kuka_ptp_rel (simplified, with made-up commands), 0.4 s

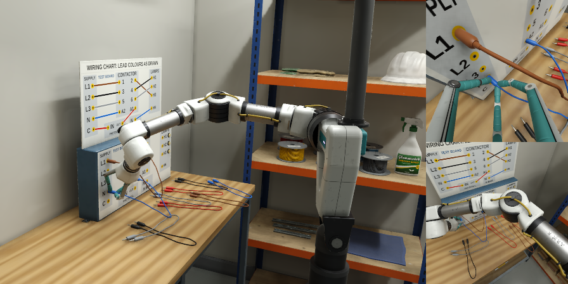R joints 99 15 -111 63 -120 83 58, 768 -185 953, 46 -54 -71, -87 -8 -49, 11, tips 0 -22 200, 5 4 198, -5 4 198. Torso joints 364. Base. Camera 269 1229 1525, 10 -97 -24, -99 -11 5

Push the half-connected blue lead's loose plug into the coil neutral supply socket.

GRIP(22.3)
SET_thumb({thumb_x 0.0, thumb_y 1.8, thumb_z 0.2})
SET_index({index_x 14.5, index_y 9.2, index_z 3.5})
SET_middle({middle_x -15.2, middle_y 9.2, middle_z 3.5})
